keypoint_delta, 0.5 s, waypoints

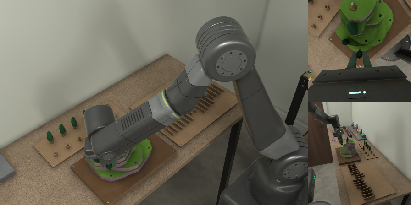R -142 872 668, -1 98 20, 100 0 6, 18. Base. Camera 972, 0 68 73, 100 1 0

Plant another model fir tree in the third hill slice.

R500516500504500500495501500 B500500500
